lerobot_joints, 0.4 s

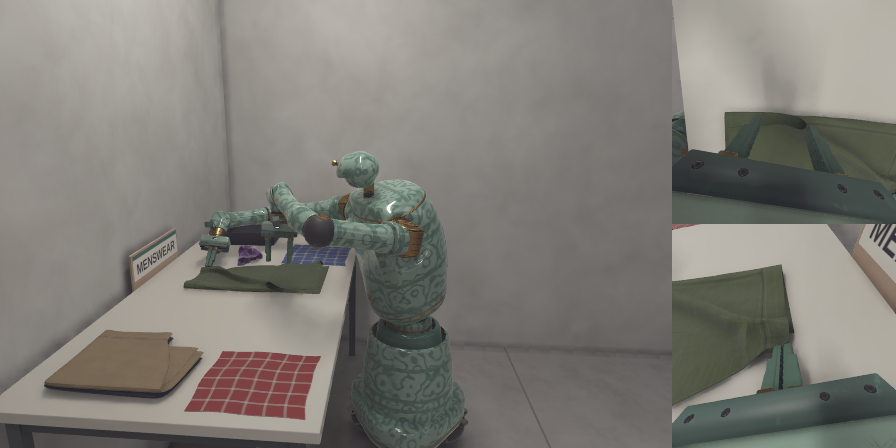R joints 94 49 -70 64 -81 73 -88, 725 -279 802, 34 69 -64, 92 -38 8, 2. L joints 124 16 -82 100 149 -136 12, 517 52 909, 8 15 -99, 84 -54 -1, 62. Torso joints 118. Base. Camera 825 1601 1436, -30 -92 -25, -95 31 0
{"right_j1.pos": 94.1, "right_j2.pos": 49.0, "right_j3.pos": -70.1, "right_j4.pos": 64.1, "right_j5.pos": -81.2, "right_j6.pos": 72.8, "right_j7.pos": -87.7, "right_grip.pos": 2, "left_j1.pos": 123.6, "left_j2.pos": 16.4, "left_j3.pos": -82.2, "left_j4.pos": 99.9, "left_j5.pos": 149.2, "left_j6.pos": -136.0, "left_j7.pos": 12.5, "left_grip.pos": 56, "t1.pos": 118.5, "forward.pos": 0.0, "left.pos": 0.0, "turn_left.pos": 0.0}

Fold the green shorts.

{"right_j1.pos": 94.1, "right_j2.pos": 48.8, "right_j3.pos": -70.1, "right_j4.pos": 63.8, "right_j5.pos": -81.1, "right_j6.pos": 72.9, "right_j7.pos": -87.8, "right_grip.pos": 20, "left_j1.pos": 123.6, "left_j2.pos": 16.5, "left_j3.pos": -82.2, "left_j4.pos": 99.9, "left_j5.pos": 149.2, "left_j6.pos": -136.0, "left_j7.pos": 12.5, "left_grip.pos": 56, "t1.pos": 118.4, "forward.pos": 0.1, "left.pos": 0.1, "turn_left.pos": 0.0}
